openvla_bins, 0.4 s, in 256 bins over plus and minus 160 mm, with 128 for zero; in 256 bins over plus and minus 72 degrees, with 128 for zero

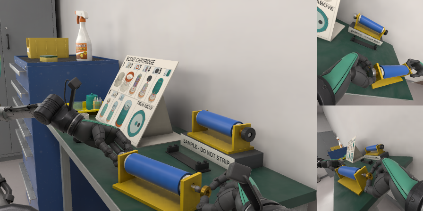R 88 170 627, -65 31 70, 52 -48 70, 11, tips 17 29 107, 18 64 107, 7 45 66, -10 42 58, -21 41 53. L -89 122 796, 55 62 -55, -69 -3 -72, 25, tips 15 -25 124, 21 -65 126, 4 -66 125, -12 -59 122, -27 -61 109. Base. Camera 342, 0 -98 -20

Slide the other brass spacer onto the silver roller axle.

124 127 132 128 128 128 23 128 128 128 128 128 128 128 128 128 128 128 128 128 128 128 128 128 128 128 128 128 27 128 128 128 128 128 128 128 128 128 128 128 128 128 128 128 128 128 128
